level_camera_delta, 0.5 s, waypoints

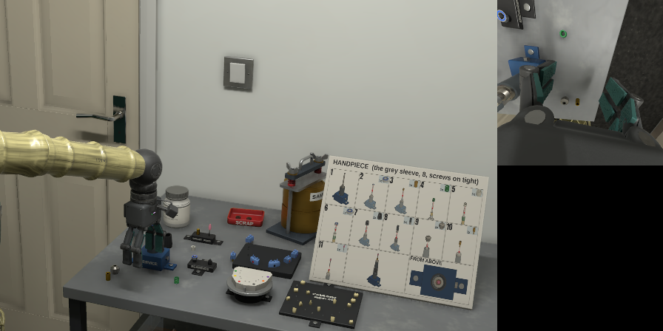R -220 806 1558, 0 100 0, -43 0 -90, 85. Base. Camera 896, 2 34 94, 100 -5 0

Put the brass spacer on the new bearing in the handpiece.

R486500500500515500458 B500500500
